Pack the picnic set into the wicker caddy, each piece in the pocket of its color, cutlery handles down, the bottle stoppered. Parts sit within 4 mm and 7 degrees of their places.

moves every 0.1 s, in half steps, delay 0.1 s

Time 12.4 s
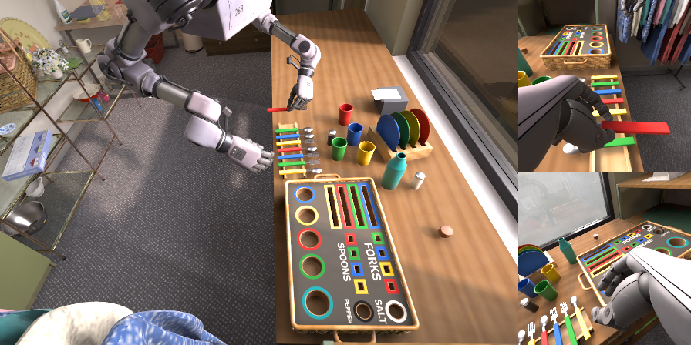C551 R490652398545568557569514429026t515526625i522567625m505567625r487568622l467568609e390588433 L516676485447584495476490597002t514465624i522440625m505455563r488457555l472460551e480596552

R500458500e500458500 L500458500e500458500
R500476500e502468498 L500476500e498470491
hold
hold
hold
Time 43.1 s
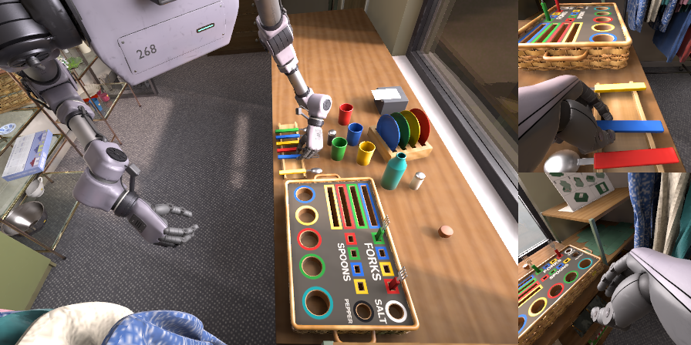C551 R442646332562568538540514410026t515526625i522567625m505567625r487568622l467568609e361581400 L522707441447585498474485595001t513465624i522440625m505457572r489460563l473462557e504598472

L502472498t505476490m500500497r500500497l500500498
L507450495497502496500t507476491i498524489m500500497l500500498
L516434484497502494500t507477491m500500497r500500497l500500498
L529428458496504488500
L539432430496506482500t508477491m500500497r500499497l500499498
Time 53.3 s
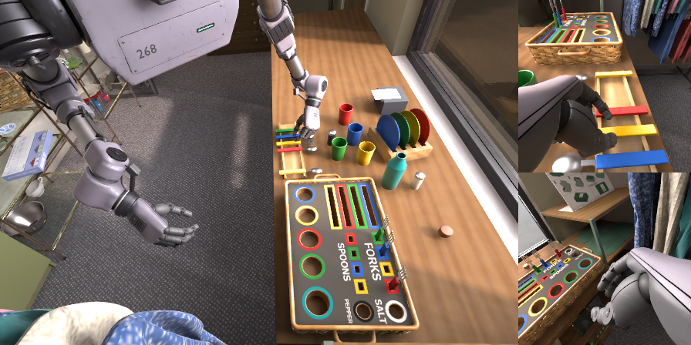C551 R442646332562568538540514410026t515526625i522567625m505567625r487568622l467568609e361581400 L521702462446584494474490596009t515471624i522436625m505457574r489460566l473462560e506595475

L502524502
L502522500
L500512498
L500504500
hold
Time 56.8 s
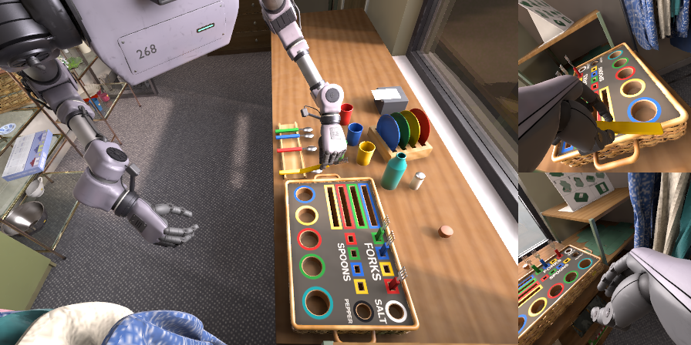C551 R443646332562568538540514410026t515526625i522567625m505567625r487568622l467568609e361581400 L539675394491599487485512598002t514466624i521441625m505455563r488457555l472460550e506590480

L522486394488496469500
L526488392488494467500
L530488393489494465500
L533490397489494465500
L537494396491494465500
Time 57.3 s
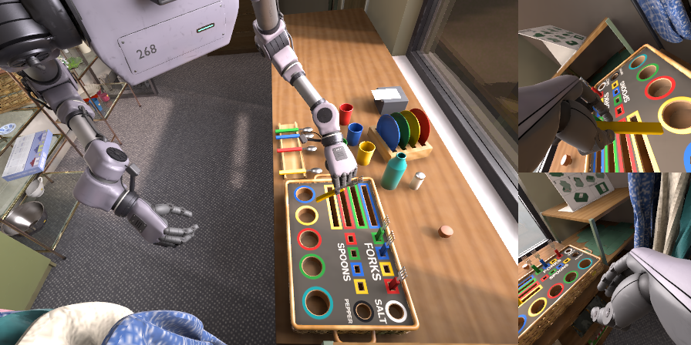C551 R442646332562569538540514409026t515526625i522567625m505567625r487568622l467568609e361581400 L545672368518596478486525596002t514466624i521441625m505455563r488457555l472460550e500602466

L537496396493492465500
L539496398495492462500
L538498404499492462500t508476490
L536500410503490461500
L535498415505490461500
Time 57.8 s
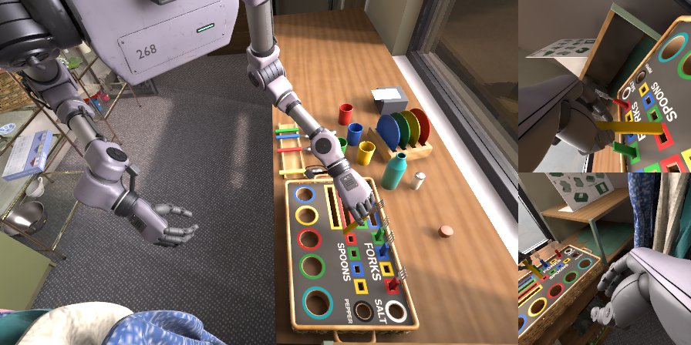C551 R442646332562569538540514409026t515526625i522567625m505567625r487568622l467568609e361581400 L557671339552582476490534594002t515466624i522441625m505455563r488457555l472460550e493615437

L534496421507490463500
L531496429509490464500
L530496436509490464500
L527498448510490466500
L524504467509492475500
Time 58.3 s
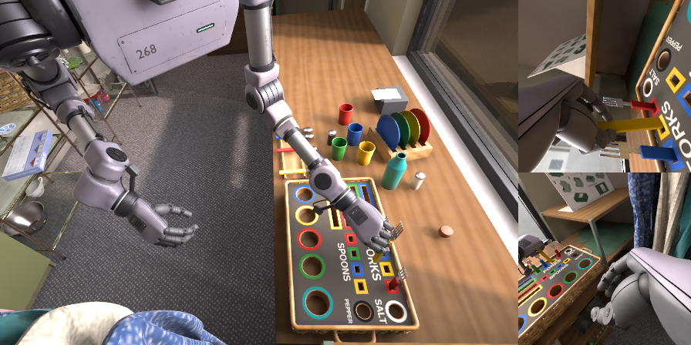C551 R442646332562569538540514409026t515526625i522567625m505567625r487568622l467568609e361581400 L567669321578561487493530595003t516466624i522441625m505455563r488457555l472460550e494617415

L518510481506494485500
L512510496t504476490
L504504499502498498500
hold
hold
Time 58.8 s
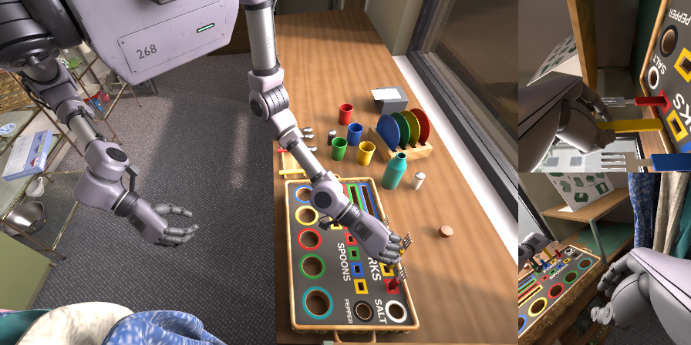C551 R443646332562568538540514410026t515526625i522567625m505567625r487568622l467568609e361581400 L571670317584553492492527596002t515466624i522441625m505455563r488457555l472460550e496616410

L506510497503498504500
L507520495507496505500
L505524493
L500524498502500502500
L500520502
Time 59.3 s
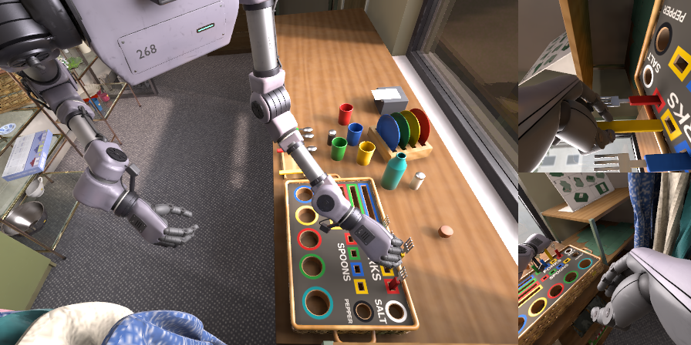C551 R442646332562568538540514410026t515526625i522567625m505567625r487568622l467568609e361581400 L571674316583555496489524596002t515466624i522441625m505455563r488457555l472460550e498616407

L500516500
L500510500
hold
L500500500
hold
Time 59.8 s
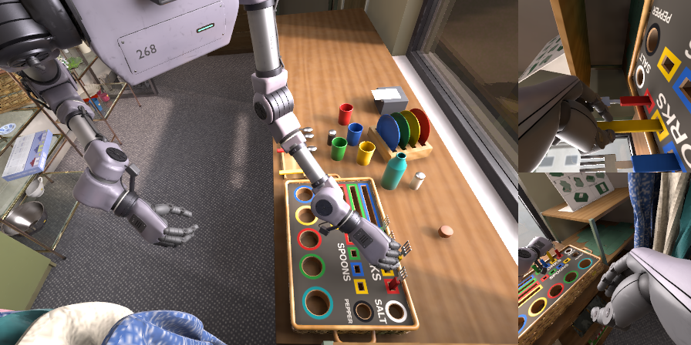C551 R442646332562568538540514410026t515526625i522567625m505567625r487568622l467568609e361581400 L571677317583556495490524597002t515466624i522441625m505455563r488457555l472460550e499616406

L500504500
L500520500
L500536500
L500544500
L500544500
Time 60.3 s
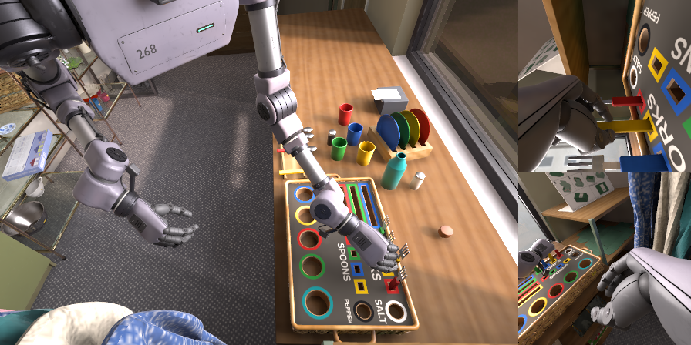C551 R442646332562568538540514410026t515526625i522567625m505567625r487568622l467568609e361581400 L571683317583556495489524597002t514466624i522441625m505455563r488457555l472460550e502615404

L500536500
L500526500
L502514500
Lt505482494i499518493
L502500500t502494498i500506498
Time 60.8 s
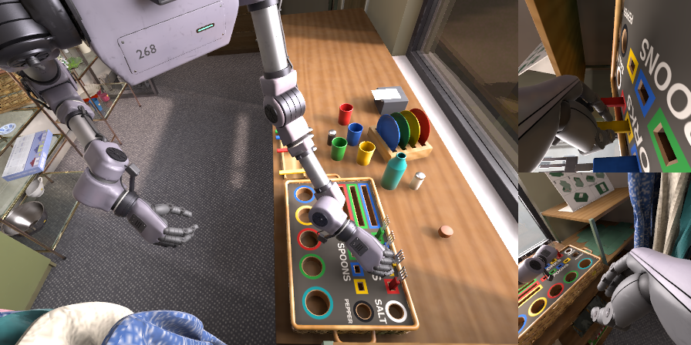C551 R442646332562568538540514410026t515526625i522567625m505567625r487568622l467568609e361581400 L571689317583556495490524597002t514466624i522441625m505455563r488457555l472460550e506614400

Lt500501500i500499500
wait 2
Lt500501500i500499500
Lt500503500i500497500
Lt500504500i500496500
Lm500500501r500501501l500500501
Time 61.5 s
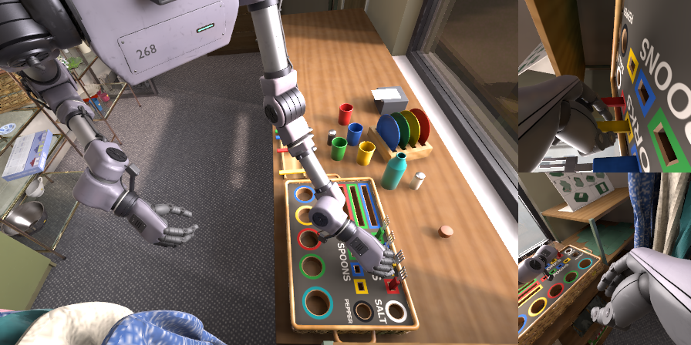C551 R442646332562568538540514410026t515526625i522567625m505567625r487568622l467568609e361581400 L571689317583556495489524597008t514470624i522437625m505455563r488457555l472460550e506614400

Lt501502500m500501505r500501505l500501504
Lm500500506r500503506l501503505
L498500500m500500506r500502507l501502506
L496498501m500500506r500501505
L486492500r500500504l500500503
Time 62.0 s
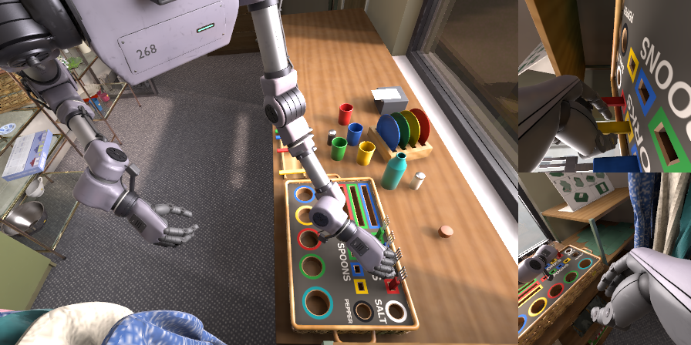C551 R443646332562568538540514410026t515526625i522567625m505567625r487568622l467568609e361581400 L571689317583556495489524597011t515472624i522435625m505456570r489460563l473462557e506614400

L476484501i500499500m500500503l500500502
L470474502
L468468504500500502500t500502500i500499500
L470468514499500506500i500499500
L470472530496502515500
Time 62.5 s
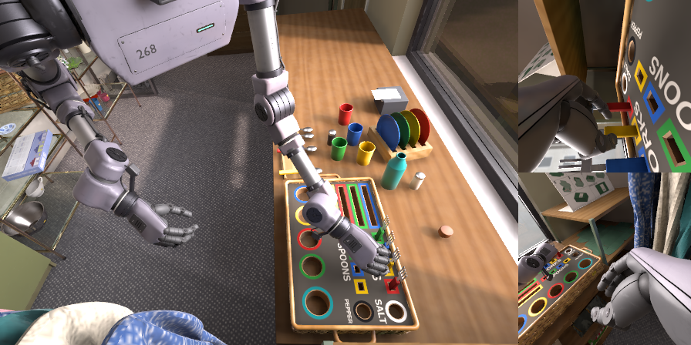C551 R443646332562568538540514410026t515526625i522567625m505567625r487568622l467568609e361581400 L565683317582557495489524597013t515473624i522434625m505456574r489460566l473462559e495616407

L477492557495506525500
L486510579496506533500
L488518592497506537500
L485514597495506539500
L481508601495508539500
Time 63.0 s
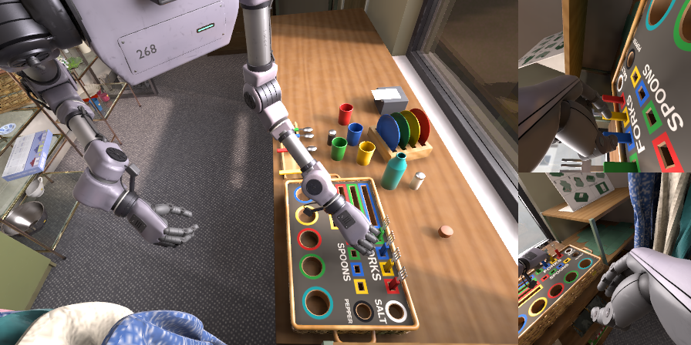C551 R442646332562568538540514410026t515526625i522567625m505567625r487568622l467568609e360581400 L559684335564576490487524596014t515474624i522433625m505456574r489460566l473462559e491616429

L480502604497506537500e523478610
L476498608501506538500
L472498607503506538500
L468496605503504538500
L466498607505504538500
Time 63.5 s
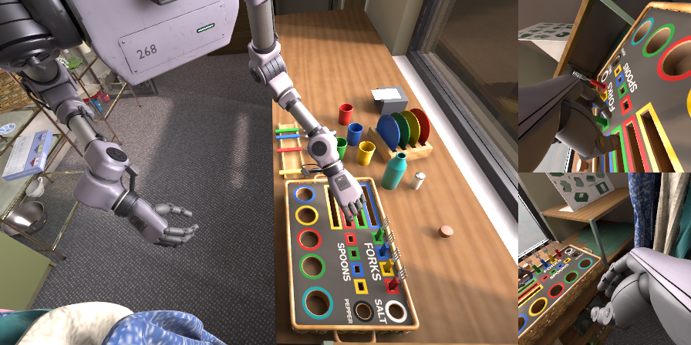C551 R443646332562568538540514410026t515526625i522567625m505567625r487568622l467568609e360581400 L551685362534593486485520597014t515474624i522433625m505456574r489460566l473462559e497608456

L470496607507504535500
L470496607509504537500
L470500607509504537500
L474504606507504535500
L476508608506502533500
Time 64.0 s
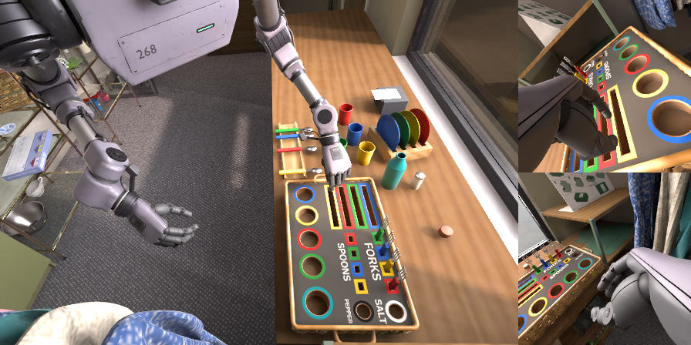C551 R443646332562568538540514410026t515526625i522567625m505567625r487568622l467568609e360581400 L542684387504600492484509598014t515474624i522433625m505456574r489460566l473462559e503597473

L476512610506500533500
L478516608506498531500
L478518608506496531500
L476520606506494529500
L474522606506492527500
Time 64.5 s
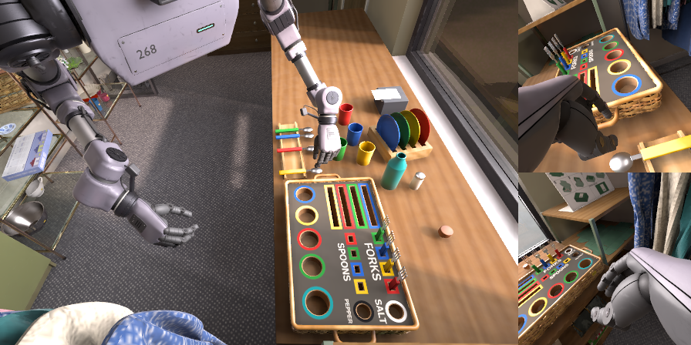C551 R442646332562568538540514410026t515526625i522567625m505567625r487568622l467568609e360581400 L535687416475597496482499598014t515474624i522433625m505456574r489460566l473462559e506586483

L468522607504492528500
L465522603503492526500
L461528598501490526500
L463532586501492522500
L471534558500494514500
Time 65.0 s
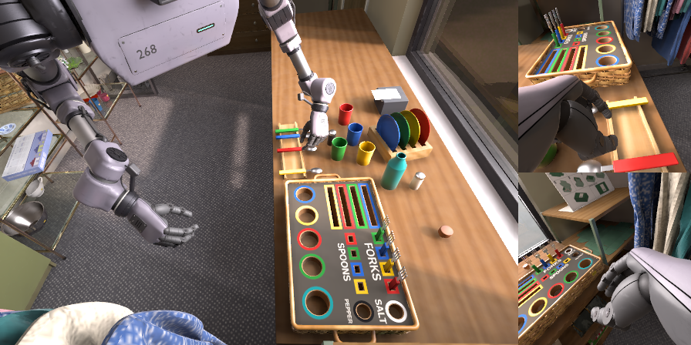C551 R443646332562568538540514410026t515526625i522567625m505567625r487568622l467568609e361581400 L526693443452588496476491597014t515474624i522433625m505456574r489460566l473462559e505585485

L486532528501498508500
L493522509
hold
L500500502500500500500
hold
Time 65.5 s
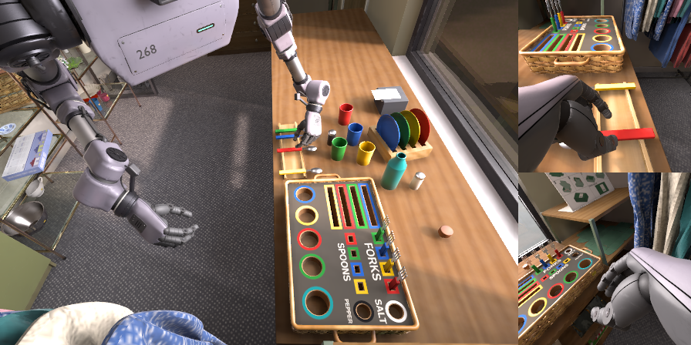C551 R442646332562568538540514410026t515526625i522567625m505567625r487568622l467568609e361581400 L521699451446584495474490596014t515474624i522433625m505456574r489460566l473462559e504590480

hold
L500514498
L502528500
L502532498
L502526500
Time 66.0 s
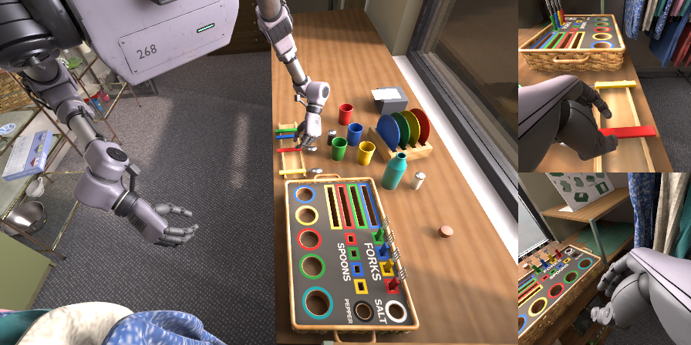C551 R442646332562568538540514410026t515526625i522567625m505567625r487568622l467568609e361581400 L522702451446584494474490596014t515474624i522433625m505456574r489460566l473462559e505595475

L500524500502500498500
L500520500
L500512500
hold
hold
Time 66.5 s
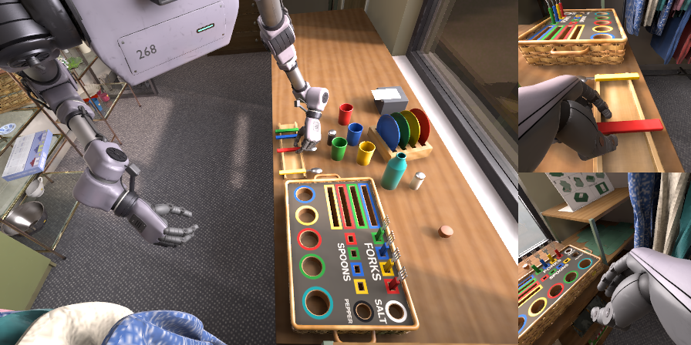C551 R442646332562568538540514410026t515526625i522567625m505567625r487568622l467568609e361581400 L522707451447584494474490596014t515474624i522433625m505456574r489460566l473462559e505598471

hold
Li500501500
Lt500496500i499504500
hold
Lt500497501i500504500
Lt500497501i500504500
Lt500497500i500504500
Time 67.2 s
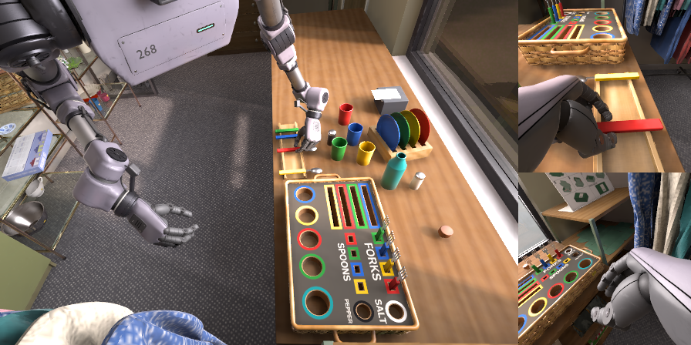C551 R442646332562568538540514410026t515526625i522567625m505567625r487568622l467568609e361581400 L522707451447584495474490596009t515471624i522437625m505456574r489460566l473462559e505598471

Lt500495500i500505500
Lt500499500i500501500
Lt501490497i499509496m500500499r500500499l500500499
Lt502480493i498518492m500500497r500500497l500500497
Lt503474490i498524489
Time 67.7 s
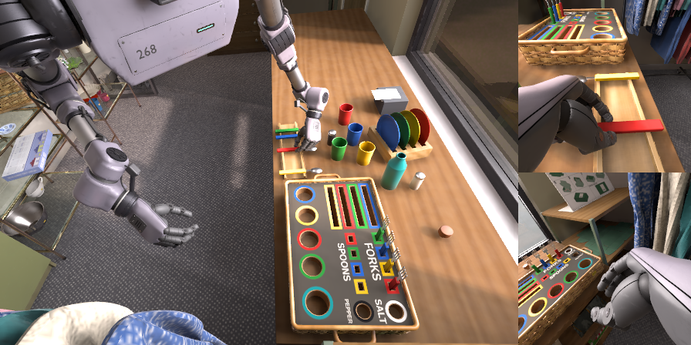C551 R442646332562568538540514410026t515526625i522567625m505567625r487568622l467568609e361581400 L522707451447584495474490596005t515468625i522441625m505456574r489460565l473462559e505598471

L500492500t504476490i498523489m500500497r500500497l500500498
L500480500t505476491i498523489m500500497r500500497l500500498
L500462500t507477491m500500497l500500498
L503450496t508477491m500500497r500500497l500500498
L510442470501504492500
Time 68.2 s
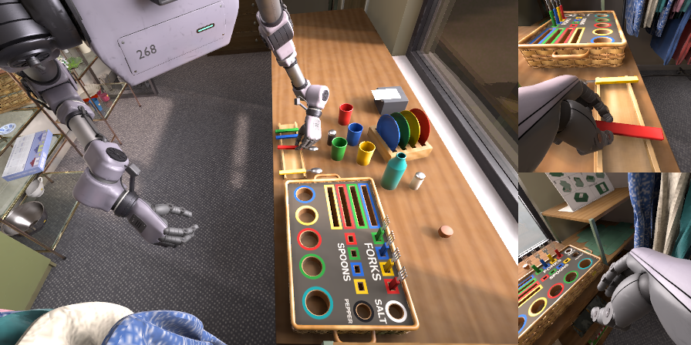C551 R442646332562568538540514410026t515526625i522567625m505567625r487568622l467568609e361581400 L522703451447585495474490596002t511466624i521442625m505456569r489460561l473462555e504594476

L518442441500508484500m500500497r500499497l500499498
L523448416497510478500
L526454404497510476500m500500497l500499498
L522458396495510476500t508476491m500499498r500499499
L519460399495508476500
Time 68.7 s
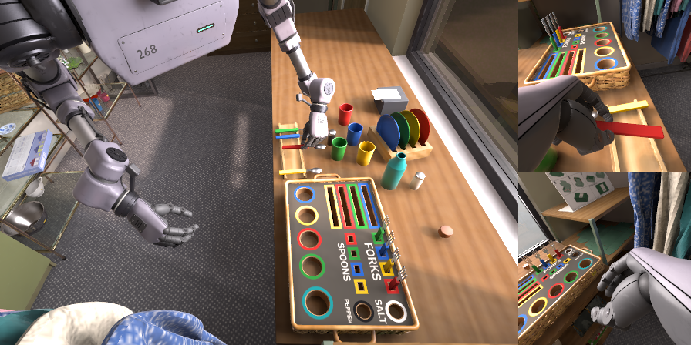C551 R442646332562568538540514410026t515526625i522567625m505567625r487568622l467568609e361581400 L527689436459591498479493598002t512466624i521442625m505456565r488459557l473461552e505582487

L517460397493508475500i498524489m500499499r500499499l500499499
L516458395492508473500
L512460395492506473500
L511462398490504471500
L511466398490504469500
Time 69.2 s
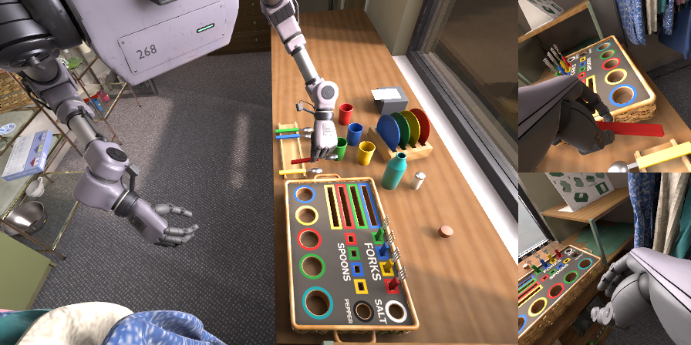C551 R443646332562568538540514410026t515526625i522567625m505567625r487568622l467568609e361581400 L532678406484599495486503599003t513466624i521442625m505455563r488458556l472460551e506584485

L513472401490502467500
L520476405487500465500
L523482412487498463500
L526488420489498463500
L526490426489496463500
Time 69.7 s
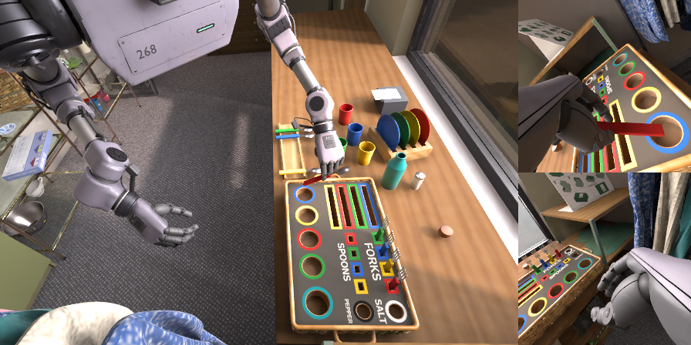C551 R442646332562568538540514410026t515526625i522567625m505567625r487568622l467568609e361581400 L537672383512598486489515598003t513466624i521442625m505455563r488458556l472460551e502592478

L527492428489496463500
L527496432491494463500t508476490i498524488r500499500
L526498436493494465500
L522498439495492464500
L518500439497490462500
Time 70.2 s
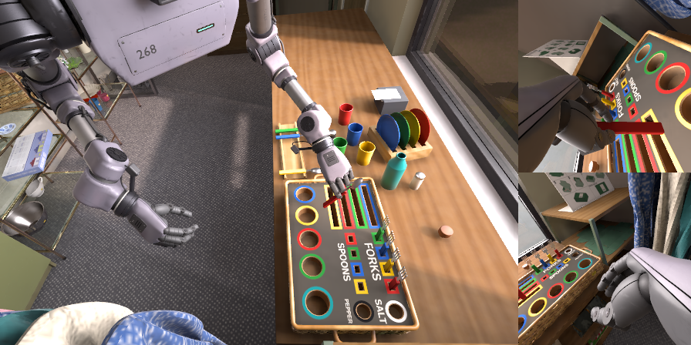C551 R443646332562568538540514410026t515526625i522567625m505567625r487568622l467568609e361581400 L547670363547586479492527596003t515466624i521442625m505455563r488457556l472460551e490605461

L514500442499490462500
L510500442501490464500
L506498443503488463500
L501498443503488465500
L497500450504490469500
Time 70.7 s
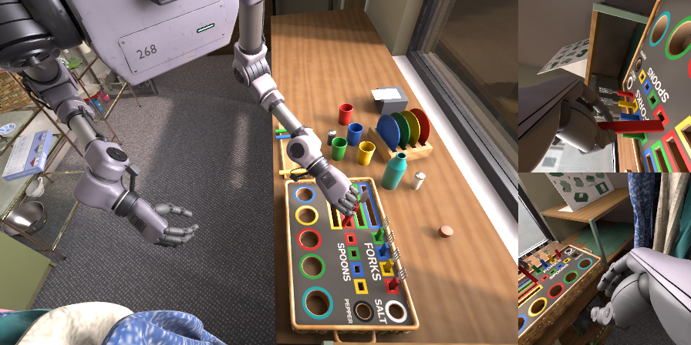C551 R443646332562569538540514410026t515526625i522567625m505567625r487568622l467568609e361581400 L551669348574566486493529595003t515466624i521442625m505455563r488457556l472460551e479612442

L497506462505492475500
L499510476504494483500
L499508490
hold
hold
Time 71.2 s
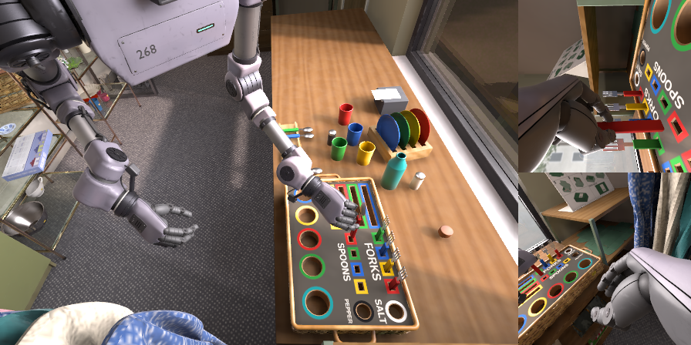C551 R442646332562568538540514410026t515526625i522567625m505567625r487568622l467568609e361581400 L551670341584553492492528596003t515466624i521442625m505455563r488457556l472460551e477614433

hold
L500510500502498500500
L500520498504498497500
L500522498
L500520500
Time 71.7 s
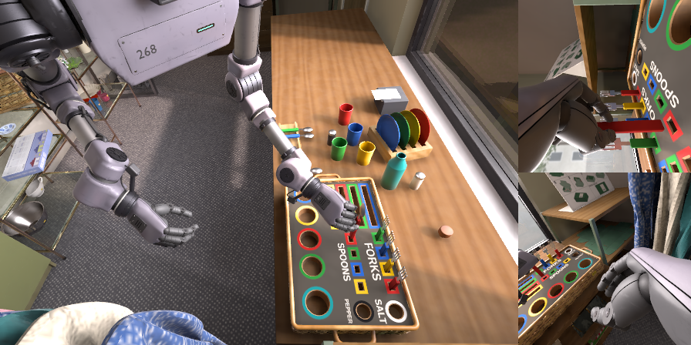C551 R442646332562568538540514410026t515526625i522567625m505567625r487568622l467568609e361581400 L551672341585553493491527596003t515466624i521442625m505455563r488457556l472460551e477614432

L500520502
L500518500
hold
L500504500
hold
